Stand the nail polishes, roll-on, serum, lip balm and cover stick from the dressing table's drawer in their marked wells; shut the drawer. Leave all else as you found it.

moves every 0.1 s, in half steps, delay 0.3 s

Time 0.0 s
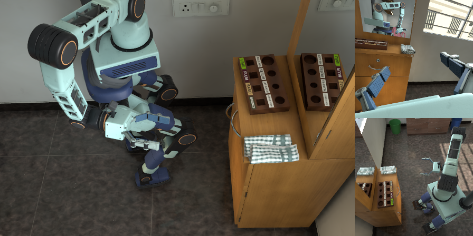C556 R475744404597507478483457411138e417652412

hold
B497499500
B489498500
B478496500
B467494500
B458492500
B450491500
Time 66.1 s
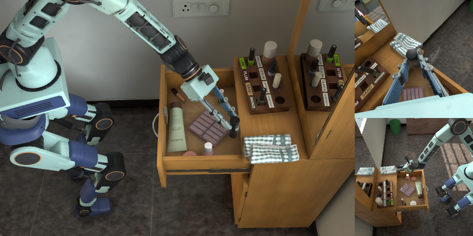C556 R529735411560567457442500419030e435621434

R594492564500460500500
R594498566502460498500
R594500564502460498500
R594504564502462500500
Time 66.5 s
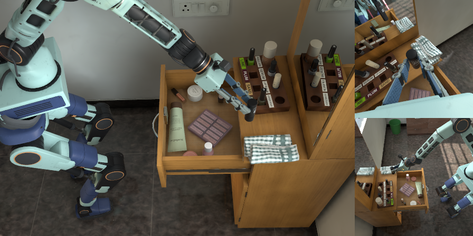C556 R544728421569568476467499405029e432618434

R584516558502466500500
R565528547500470498500
R540536526500482498500
R518534508
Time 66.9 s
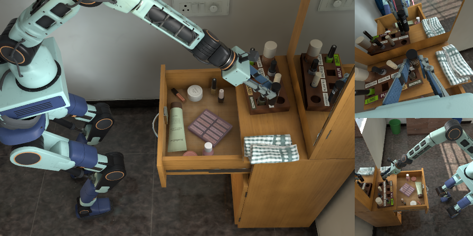C556 R563729435573568497496500400029e441627438

R507522503
hold
hold
R498500500
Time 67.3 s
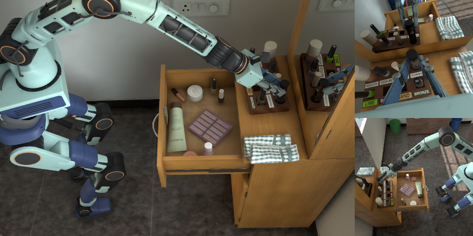C556 R570736440574568505507500400029e448636438

hold
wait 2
R500504502
R499508504
R499512504
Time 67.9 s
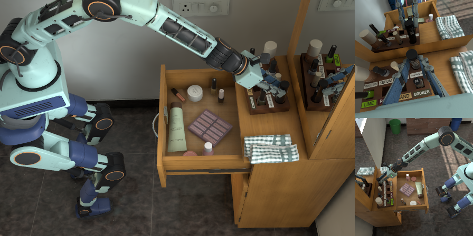C556 R570736440574567505507500400029e448637436

R500512502
R500510500
R500512500
R500512500
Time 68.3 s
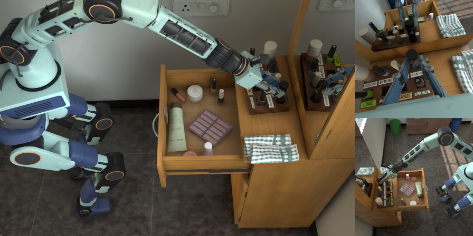C556 R570738441574567505507500400029e449638435

R500512500
R498510500
R498510500
R500510500
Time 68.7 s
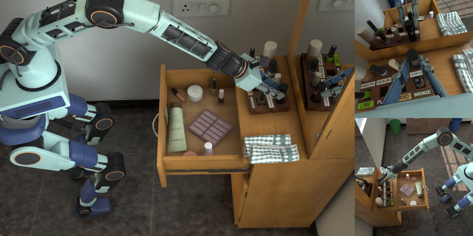C556 R571740441574567505506500400029e449640433

R500510500
R500506500
R498506500
hold
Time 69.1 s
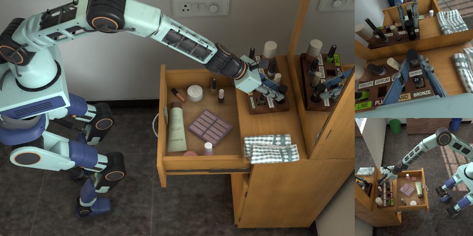C556 R571742441574567505507500400029e450642431

hold
R500504500500500500511
R500500500
hold
